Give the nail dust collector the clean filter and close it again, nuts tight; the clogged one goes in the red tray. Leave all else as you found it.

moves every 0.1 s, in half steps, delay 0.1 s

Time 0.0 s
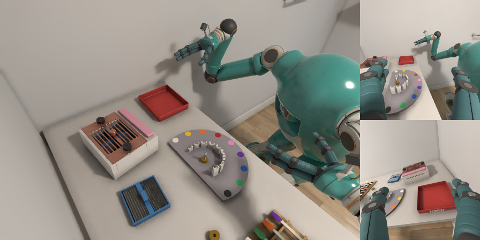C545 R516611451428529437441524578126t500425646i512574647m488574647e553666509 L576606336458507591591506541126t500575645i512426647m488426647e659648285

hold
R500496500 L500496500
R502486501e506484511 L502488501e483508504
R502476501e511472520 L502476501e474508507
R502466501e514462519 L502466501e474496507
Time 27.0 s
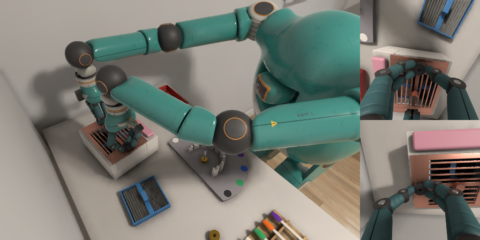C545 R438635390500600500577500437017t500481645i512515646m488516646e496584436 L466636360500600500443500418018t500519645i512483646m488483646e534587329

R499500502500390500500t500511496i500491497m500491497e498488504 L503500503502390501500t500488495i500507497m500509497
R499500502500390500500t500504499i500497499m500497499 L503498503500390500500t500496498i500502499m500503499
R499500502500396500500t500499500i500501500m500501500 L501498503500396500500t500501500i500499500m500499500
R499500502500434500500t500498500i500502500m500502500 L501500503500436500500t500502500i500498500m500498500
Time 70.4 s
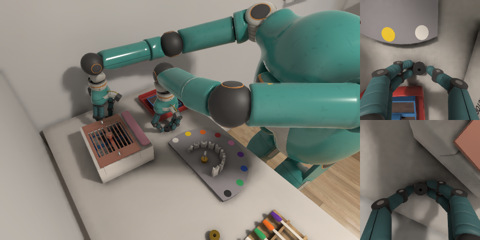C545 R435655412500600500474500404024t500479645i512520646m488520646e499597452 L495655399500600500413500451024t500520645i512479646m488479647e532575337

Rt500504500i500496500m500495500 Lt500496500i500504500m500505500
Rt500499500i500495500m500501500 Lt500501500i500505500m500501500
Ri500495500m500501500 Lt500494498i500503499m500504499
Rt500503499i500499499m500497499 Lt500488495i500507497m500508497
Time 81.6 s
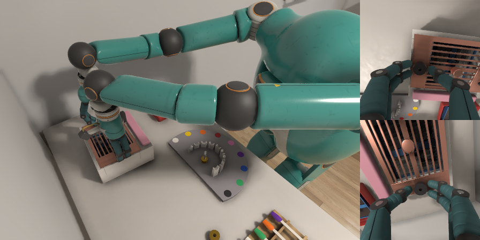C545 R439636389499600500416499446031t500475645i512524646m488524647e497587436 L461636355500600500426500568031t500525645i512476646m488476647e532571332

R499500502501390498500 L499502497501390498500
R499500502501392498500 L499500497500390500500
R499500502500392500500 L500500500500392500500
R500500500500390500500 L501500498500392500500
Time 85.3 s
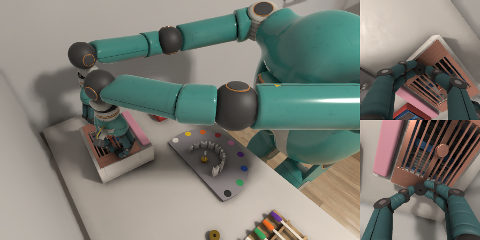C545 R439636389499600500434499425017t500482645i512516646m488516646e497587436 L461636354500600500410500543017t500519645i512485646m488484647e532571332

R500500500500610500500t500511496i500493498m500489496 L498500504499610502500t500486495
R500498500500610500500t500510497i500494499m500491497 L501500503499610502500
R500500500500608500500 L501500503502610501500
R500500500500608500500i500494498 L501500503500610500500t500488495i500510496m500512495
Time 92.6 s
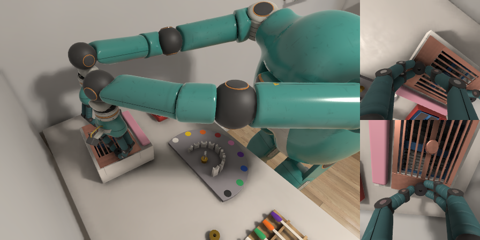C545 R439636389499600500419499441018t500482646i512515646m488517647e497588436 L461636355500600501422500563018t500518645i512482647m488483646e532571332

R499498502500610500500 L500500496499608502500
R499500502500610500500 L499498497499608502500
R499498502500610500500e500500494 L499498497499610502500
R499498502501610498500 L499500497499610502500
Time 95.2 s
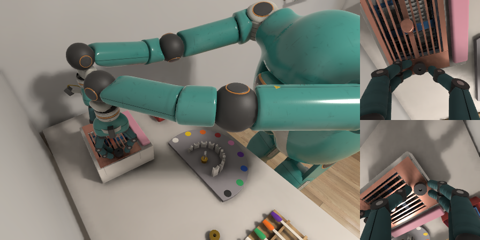C545 R439636389500600501480499598032t500475646i512524646m488524647e498590432 L461636355500600500589500545032t500525646i512476647m488476647e532572331

R502500501500392500500 L500500500500390500500
R502500501500390500500 L499500502501390498500
R502500501500390500500 L497500501501390498500
R502500501501390498500 L499500502500392500500
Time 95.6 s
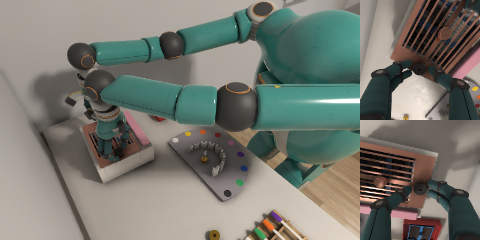C545 R439636389499600501415499552032t500475646i512524646m488524647e498590434 L461636355500600500528500596032t500525646i512476647m488476647e532572333

R499500502500392500500 L498500499500392500500
R499500502500392500500e495488513 L499498497501390498500
R499500502500390500500 L500500500501390498500
R499498502500390500500 L500500500500390500500
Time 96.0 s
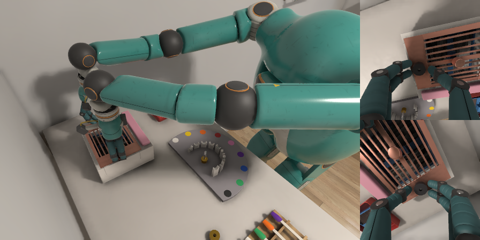C545 R439636389499600500403499474032t500475646i512524646m488524647e497588436 L461636355500600500450500586032t500525646i512476647m488476647e532572332

R499500502500392500500 L498500499500390500500
R500500500501392498500 L498500499501390498500
R500500500501390498500 L500500500501392498500
R498500499500390500500 L501500498498392499500
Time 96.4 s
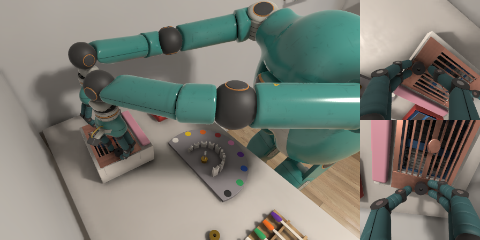C545 R439636389500600500452500412032t500475646i512524646m488524647e497586437 L460636355500600501403500522032t500525646i512476647m488476647e532571333

R497500501500390500500 L501498498498390499500
R497500501500390500500 L500500500501390498500
R500500500500392500500 L501500498503390499500
R500500500500392500500 L503500499500392500500
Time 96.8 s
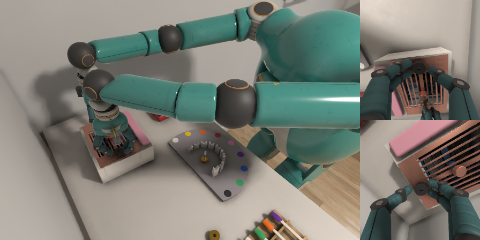C545 R439636390500600499532499405032t500475646i512524646m488524647e496585437 L460636355500600500417500444032t500525646i512476647m488476647e532571333

R498498499500390500500 L503500499500392500500
R498500499500390500500e498486499 L502500501500390500500
R500500500500390500500 L500500500501390498500
R500500500500392500500t500506499i500496500m500495499 L500500500501390498500t500495500i500505500m500505500
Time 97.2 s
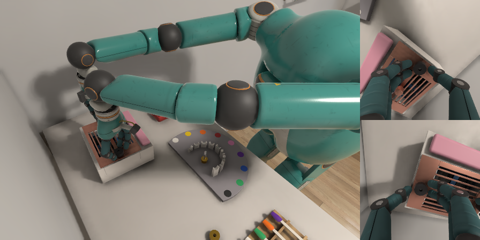C545 R439636389500600499591500458032t500475646i512524646m488524647e496583437 L461636354500600500483500401032t500525646i512476647m488476647e532570332

R501502498501392498500i500495500m500494499 L502502501501390498500t500494500i500506500
R499500497500398500500t500506500m500494500 L502500501500398500500t500494500m500506500
R501498498500434500500t500505500i500495500m500496500 L500500500500436500500i500506500m500506500
R500500500t500499500i500495500m500496500 Lt500500499i500506500m500506500
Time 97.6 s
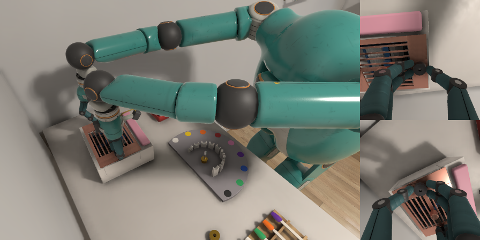C545 R439636389501600500595500531022t500480646i512519646m488519646e496582436 L461636354500600500555500417022t500520646i512481647m488481647e532570331

Rm500501500 Li500501500m500506500
R500500500500500500500i500495500 Lt500494498i500504498m500503498
Rt500507498i500497499m500496499 L500500500t500485495i500509496m500508496
Rt500515495i500491497m500489497 Lt500480493i500513495m500512495
Rt500513496i500493497m500490497
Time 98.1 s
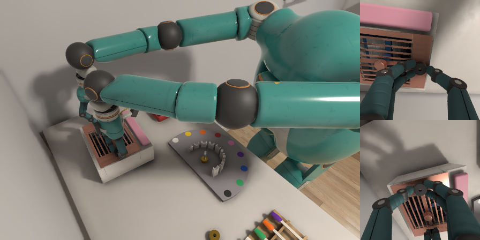C545 R439636389501600500593499536019t500480645i512516647m488518647e496582436 L461636354500600500559500419018t500519645i512484646m488484646e532570332

Rt500513495i500491496m500490497
Rt500515494i500489495m500489496 Lt500481492i500514495m500514495
R500500500500506500500t500516493i500488495m500488495 L499498502500504500500t500479491i500516494m500516494
R500500500500540500500 L499498502500540500500t500477489i500518493m500517493
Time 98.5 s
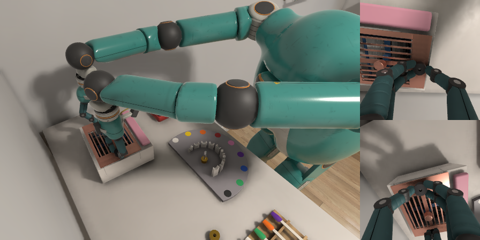C545 R439636389501600500594499535017t500482645i512515646m488517646e496582436 L461636354500600500558500419016t500518645i512484646m488485646e532570332

R502500501500582500500t500516494i500489496 L499500502499582502500i500517493
R501500503500604500500m500488496 L499500502499604502500
R501500503500610500500 L499498502500610500500
R499500502500610500500e500502506 L497498501500612500500
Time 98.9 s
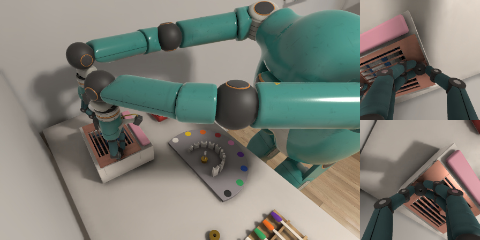C545 R439636389501600499594499466017t500482645i512515646m488517646e496584436 L461636354500600500492500400016t500518645i512485646m488485646e532571332

R500500500500610500500t500517493i500488495m500487495 L497498501500610500500
R500500500500610500500t500515494i500489496m500488496 L499498502500610500500
R500500500500608500500 L499498502499610502500
R500500500500608500500t500516493i500488495m500486495 L499498502501610503500
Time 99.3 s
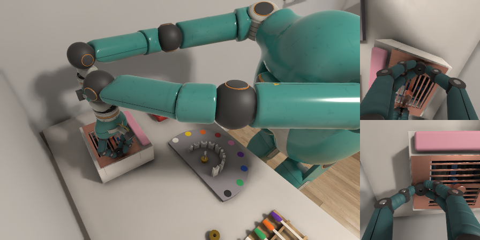C545 R439636389500600499540499408017t500482645i512515646m488517646e496585437 L461636354500600500422500438016t500518645i512485646m488485646e532571332

R500500500502610501500t500518492i500486494m500485494 L498498504500610500500
R499500502502610501500t500521490i500484493m500483493 L498498504500610500500t500482492i500513495m500513495
R499500502499610502500t500522490i500483493m500482493 L498498504500610500500t500482493m500512495
R500500500499610502500e501502503 L499498502499610502500t500480491i500515494m500514494
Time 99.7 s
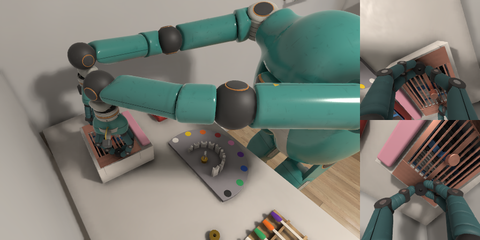C545 R439636389499600500460499408016t500483645i512515646m488517646e497587437 L461636355500600500401500514016t500518645i512484646m488485646e532572333

R499500502500610500500m500483493 L499498502499608502500t500478490i500517493m500516493
R499498502500610500500 L499498502502608501500t500477490i500518493m500517493
R499498502500610500500 L499498502500610500500
R499500502500610500500 L501498503499610502500t500479491i500516494m500516493
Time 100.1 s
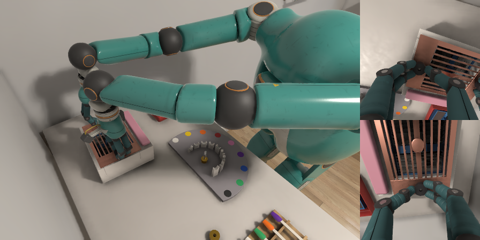C545 R439636389499600500406499466016t500483645i512515646m488517646e497588436 L461636355501600500442500582016t500517645i512484646m488485646e532572333

R499500502500610500500 L501498503499610502500t500483493i500514495m500514495
R499498502500610500500 L499500502502610501500t500481492i500516494m500516494
R499498502500610500500 L499500502500610500500t500483493i500514495m500514495
R499498502500610500500 L502498501499610502500t500481492i500516494m500516494
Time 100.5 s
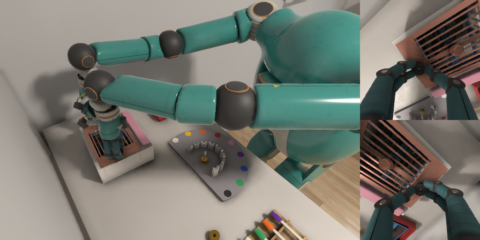C545 R439636389500600500411500545016t500483645i512515646m488517646e498589434 L461636355500600500520500598016t500517645i512484647m488484647e532572333

R499498502500610500500 L502498501499610502500t500479490i500517493m500518492
R500498500500610500500t500520491i500485494m500484494e500500494 L502500501500608500500m500517493
R500498500500610500500t500516493i500488495m500487495 L502500501500610500500t500483493i500514495m500514495
R498498499500610500500t500518492i500487495m500485495 L502498501500610500500t500481492i500516494m500515494
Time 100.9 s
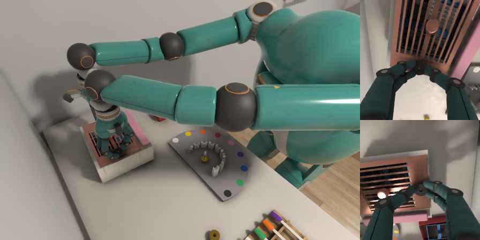C545 R439636389500600500472500596016t500483645i512515646m488517646e498590432 L461636355500600499585501553016t500517645i512484647m488485646e532572331

R498498499500604500500t500521491i500485494m500483494 L502498501500606500500t500479491i500518493m500517493
R501498498500570500500t500522490m500481493 L502500501500570500500t500478489i500519492m500518492
Rt500521490i500484493m500480492 L501500503501528498500
R503498499500506500500i500485494m500478491
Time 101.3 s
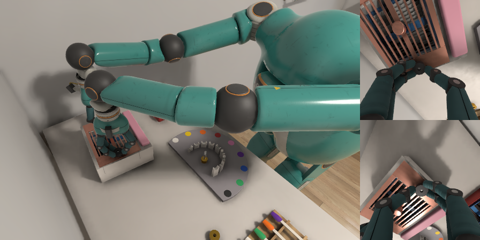C545 R439636389501600501522499598016t500484645i512513646m488519647e499591431 L461636354500600500600500505016t500517645i512483647m488485646e532572331

Rt500521490m500477491 Lm500517493
R502498496t500517492i500488495m500481493 Lt500482492i500516493m500514494
Rt500507498i500496499m500493498 Lt500493498i500506498m500505498
Rt500499500i500501500m500501500 Lt500501500i500499500m500499500
Rt500498500i500502500m500502500 Lt500502500i500498500m500498500
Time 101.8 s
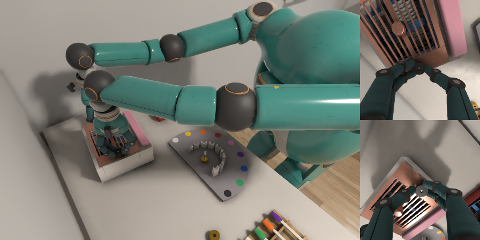C545 R439636389501600501523499597017t500483645i512514647m488521647e499591431 L461636354500600500600500505018t500518646i512482647m488484646e532572332

R502500496t500496500i500503500m500502500 Lt500503500i500498500m500497500
Rt500496500i500503499m500503500 Lt500504500i500497500m500496500
Rt500494500i500508499m500503499 Lt500506500i500494500m500492500
Ri500508500 Lt500504500i500496500m500493500
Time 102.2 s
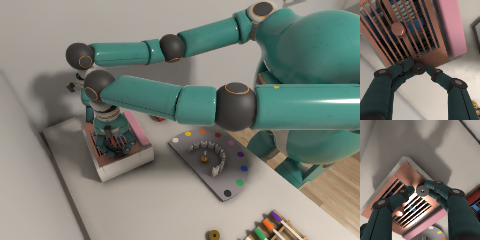C545 R439636389501600501523499597026t500479645i512519646m488525647e499591430 L461636355500600500600500504027t500523646i512478647m488479647e532572332

Ri500508500 Lm500494500
Ri500504501m500499500 Lm500498500
Ri500501500 Lm500501500
Rt500499501i500499500
Ri500498500m500499500
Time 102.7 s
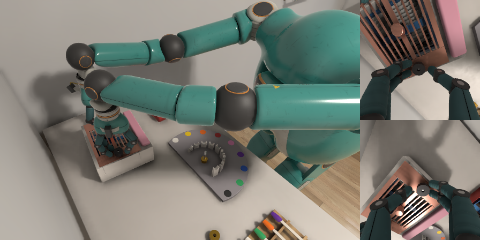C545 R439636389501600501522499597033t500475646i512525646m488525647e499591430 L461636355500600500600500504032t500525646i512476647m488476647e532572332

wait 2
R505500504500486500500 L498500499
R508500507500468500500 L497498501
R506500507500440500500
R503498503500414500500
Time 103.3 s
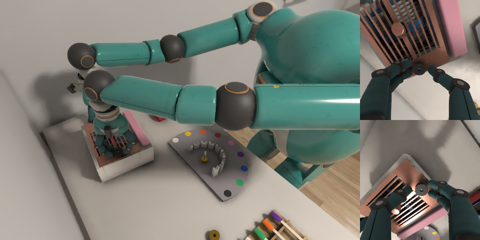C545 R440636390500600501506499600032t500475646i512524647m488525647e499592433 L461636355500600500600500504032t500525646i512476647m488476647e532572333

R502500501500402500500
R500500500500400500500t500505500i500496500m500495500e495490513 Lt500495500i500506499m500504500
R500500500500400500500t500506500i500495500 Lm500505500
R502500501500406500500t500506500i500495500m500495500 Lt500495500i500506500m500505500
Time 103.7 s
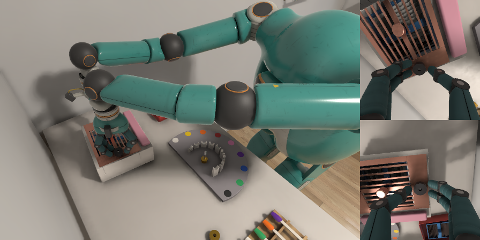C545 R440636390500600501438499579028t500477646i512522647m488523647e498591435 L461636355501600500600499504028t500523646i512478647m488478647e532572333

R502498501500440500500t500506500i500495500m500494500 Lt500495500i500505500m500505500
Rt500501500i500495500m500494500 Lt500495500i500505500m500505500
Ri500495500m500494500 Lt500499500i500505500m500501500
Rt500507497i500497498m500496498 Lt500495498i500503499m500504499
